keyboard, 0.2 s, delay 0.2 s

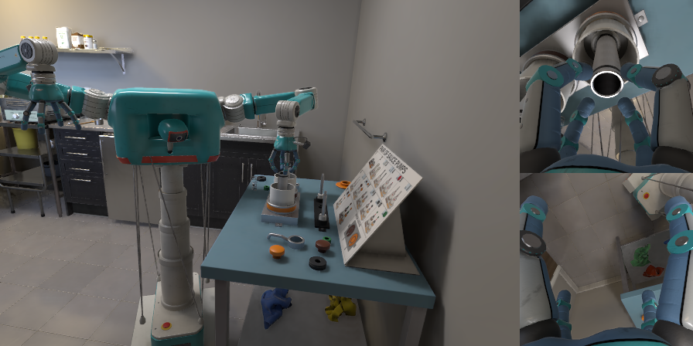R -632 161 927, 0 100 0, 97 0 24, 126, tips 0 -73 123, 72 0 123, 0 72 123, -72 0 123. L 100 311 1065, 0 100 0, 10 0 -99, 41, tips 0 27 123, 27 0 123, 0 -27 123, -27 0 123. Base. Camera 500, 1 29 96, 100 -4 0

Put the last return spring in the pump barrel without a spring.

L> r5 w1 z2
